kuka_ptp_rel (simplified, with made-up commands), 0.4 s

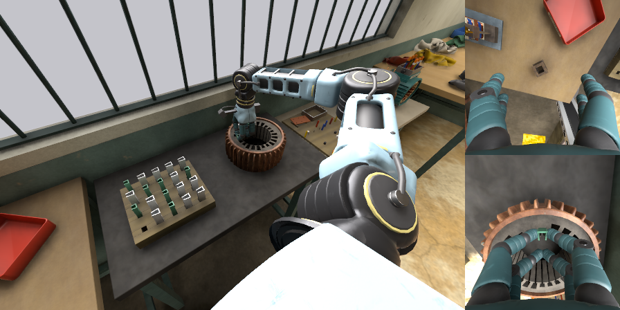R joints 113 82 -122 88 -87 78 -145, 444 -510 117, 3 -2 -100, 86 -50 3, 9, tips 19 -13 131, 19 12 131, -19 6 130, -19 -6 130. L joints 118 52 -107 86 -73 97 -57, 511 294 287, 0 0 -100, 0 -100 0, 112, tips 19 66 131, 19 -66 131, -19 -66 131, -19 66 131. Torso joints 651. Base. Head -49 46. Camera 106 -61 592, 45 -52 -72, -75 -66 0

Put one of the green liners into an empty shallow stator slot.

R: PTP_REL {A1 -0.15, A2 -0.20, A3 -0.04, A4 -0.21, A5 0.10, A6 -0.19, A7 -0.04}
R: GRIP(9.0)
R: SET_thumb({thumb_x 0.0, thumb_y -9.8, thumb_z 4.2})
R: SET_index({index_x 0.0, index_y 16.2, index_z 6.7})
R: SET_middle({middle_x 0.0, middle_y 13.3, middle_z 6.5})
R: SET_ring({ring_x 0.0, ring_y -12.3, ring_z 6.5})
